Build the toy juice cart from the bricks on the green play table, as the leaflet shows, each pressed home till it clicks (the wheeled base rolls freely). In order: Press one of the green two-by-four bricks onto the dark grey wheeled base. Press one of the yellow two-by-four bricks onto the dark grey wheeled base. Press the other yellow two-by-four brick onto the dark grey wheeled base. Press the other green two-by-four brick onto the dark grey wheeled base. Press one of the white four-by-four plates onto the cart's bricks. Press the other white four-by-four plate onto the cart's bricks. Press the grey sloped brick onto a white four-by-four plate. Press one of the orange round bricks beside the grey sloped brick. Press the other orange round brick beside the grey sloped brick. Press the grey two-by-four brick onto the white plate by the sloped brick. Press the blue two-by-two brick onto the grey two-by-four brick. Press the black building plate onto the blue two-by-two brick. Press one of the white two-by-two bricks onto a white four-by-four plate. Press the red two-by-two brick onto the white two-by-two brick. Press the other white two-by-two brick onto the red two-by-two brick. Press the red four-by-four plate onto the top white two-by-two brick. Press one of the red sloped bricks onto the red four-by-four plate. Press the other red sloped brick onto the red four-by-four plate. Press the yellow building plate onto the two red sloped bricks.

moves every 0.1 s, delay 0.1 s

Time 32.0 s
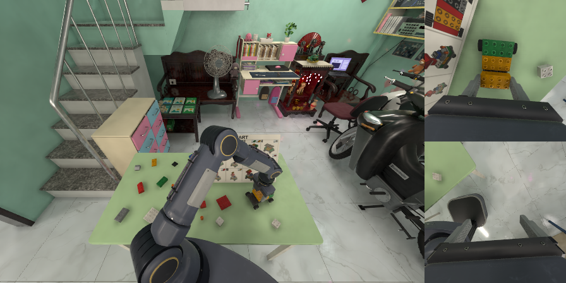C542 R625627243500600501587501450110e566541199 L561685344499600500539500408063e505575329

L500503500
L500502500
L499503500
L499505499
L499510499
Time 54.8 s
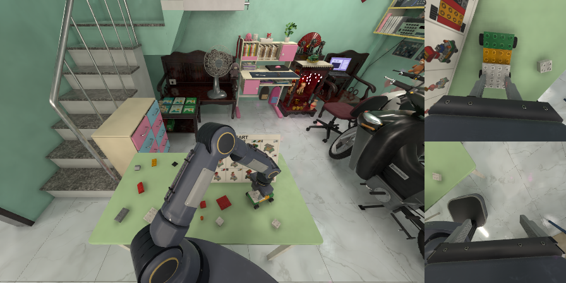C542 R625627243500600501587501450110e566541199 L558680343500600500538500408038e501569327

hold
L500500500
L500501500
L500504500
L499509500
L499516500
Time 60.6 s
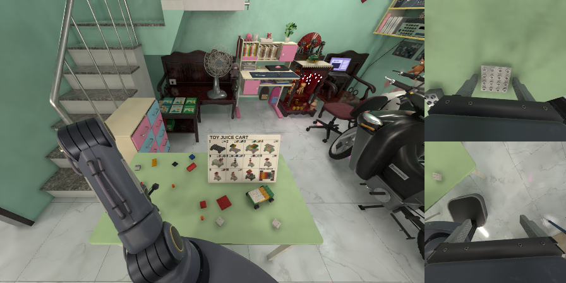C542 R625627244500600501587500450110e566541199 L422697322500600500588500453078e422560318

hold
L500500500500500500474
hold
hold
hold
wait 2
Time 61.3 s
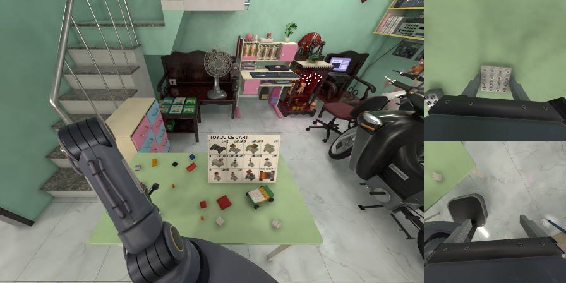C542 R625627244500600501587500450110e566541199 L422697322500600500588500453063e422561318

L500494499
L500484499
L511479502500501500500
L532480505500504500500
L549486508500507500500
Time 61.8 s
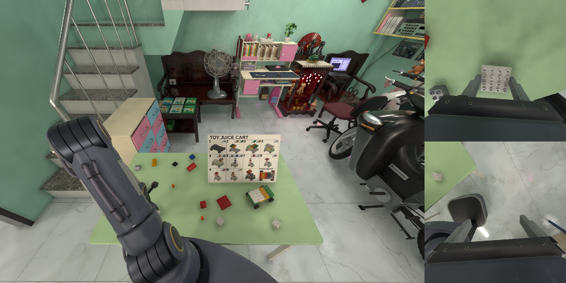C542 R625627244500600501587500450110e567541199 L427690323500600500587500451063e428554314

L556489510500508500500
L557491510500507500500
L559491510500507499500
L563490511500508499500
L563491511500509499500e541494499
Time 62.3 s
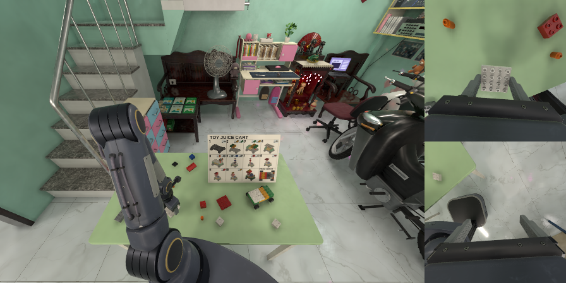C542 R625627244500600500587500450110e566541199 L454686328500600500581500441063e453549318

L562492511501509499500e536496498
L563492511500508499500e534498498
L562492510500508500500e531500498
L563492510500508500500e530502499
L561493510500508499500e528504500
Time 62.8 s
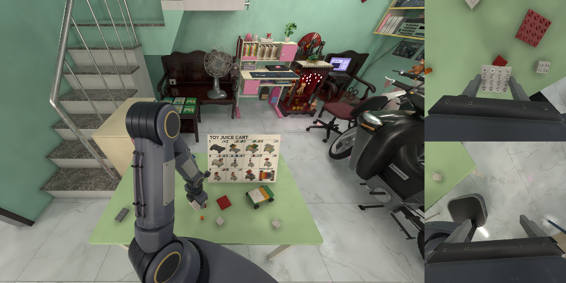C542 R625627244500600500587500450110e566541199 L487681334499600500571501429063e471548317

L561493511500508499500e528506501
L561493511500508499500
L561494511500508499500
L562494511500508499500
L561495510500508500500
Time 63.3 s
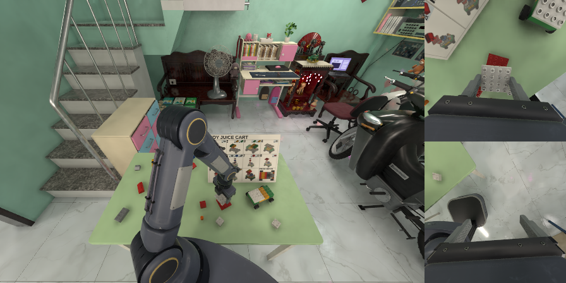C542 R625627244500600501587500450110e566541199 L522678340500600500559500419063e486553319

L563495511501509500500
L562496511501509499500
L562497511500508499500
L562498511500508499500
L559500510500508499500
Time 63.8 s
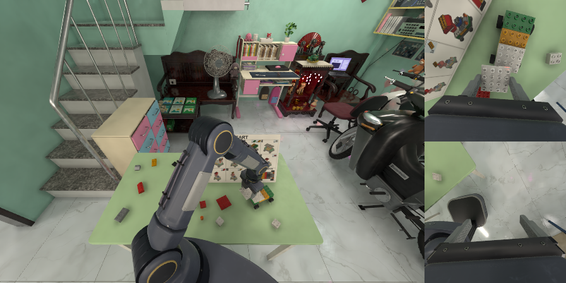C542 R625627243500600501587501450110e566541199 L552676345499600500547500412063e503565321

L552503509501507499500
L542506507501505499500
L525509505501503500500
L511510503
L503506501500501499500
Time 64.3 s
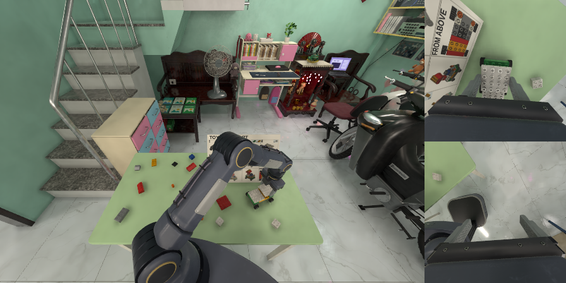C542 R625627243500600501587501450110e566541199 L573680349499600500538501408063e515577322

L500501500500500499500
hold
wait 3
L498499500
hold
L498499500
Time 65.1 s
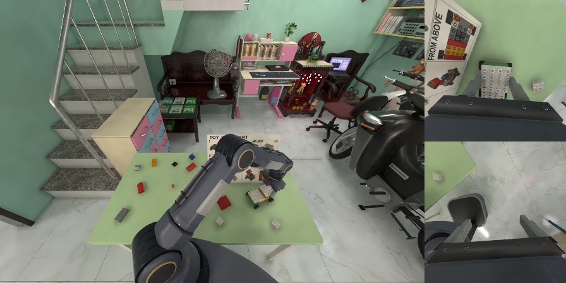C542 R625627243500600501587501450110e566541199 L574680349500600500538500408063e515577322

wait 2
L498501499
L498504499
L498505499
L498505499
hold
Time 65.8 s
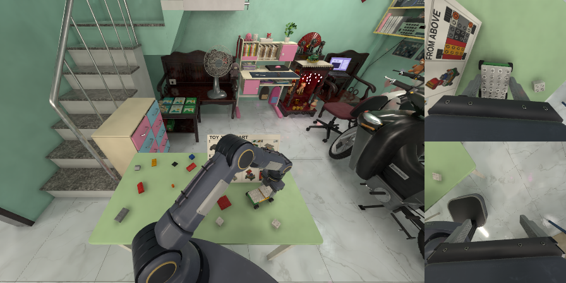C542 R625627243500600501587501450110e566541199 L573682349500600500538500408063e515578323

L498501500
L498501500
L498502499
L499503499
L499505500
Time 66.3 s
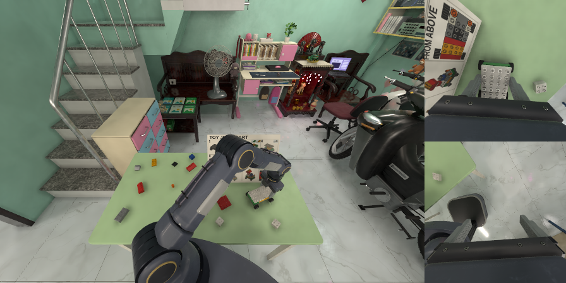C542 R625627243500600501587501450110e566541199 L573683349500600500538500408063e515578323

hold
L498505499
hold
hold
L498505499500500500514
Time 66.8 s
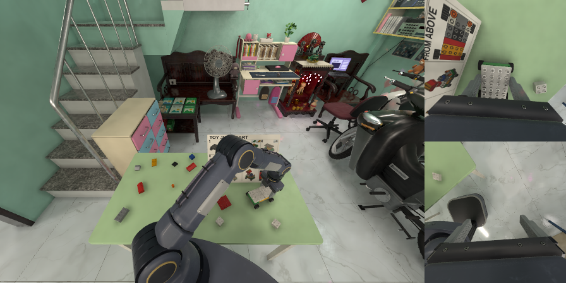C542 R625627244500600501587501450110e566541199 L573683350500600500538500408063e516579323

L498505499500500500509
hold
hold
hold
hold
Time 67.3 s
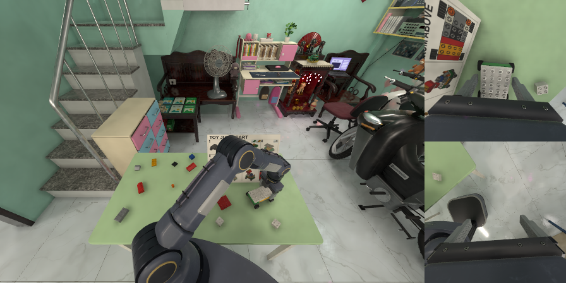C542 R625627243500600501587501450110e566541199 L573685349500600500538500408072e516579323

L499496499
L499489499
L499483500
L499487500
hold
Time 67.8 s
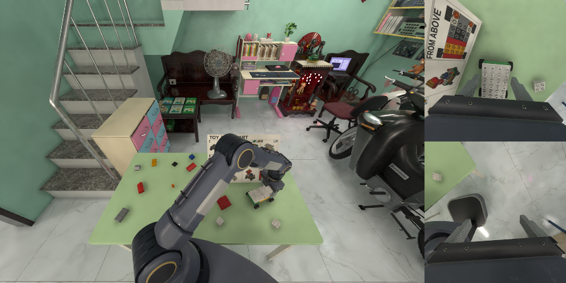C542 R625627243500600501587501450110e566541199 L573680349500600500538500408072e514577322

hold
L499499500500500500466
hold
hold
hold
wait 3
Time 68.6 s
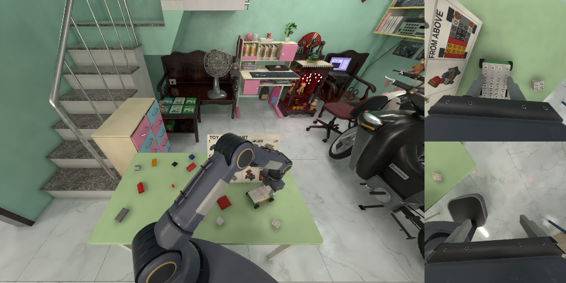C542 R625627243500600501587501450110e566541199 L573680349500600500538500408038e514577322

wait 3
L500500500
L500503500
L499506500
L499513500
L498522499
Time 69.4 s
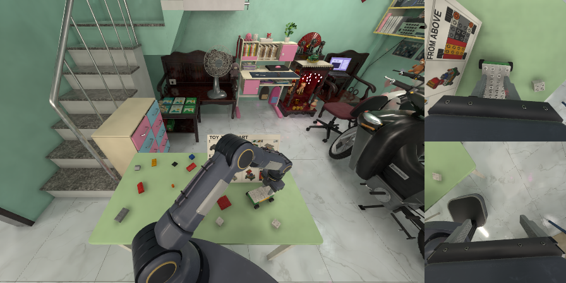C542 R625627244500600501587501451110e566541199 L574681350501600501538500408038e515578323

L496526499
L495524498
L495515498
L500501501500500500500
hold
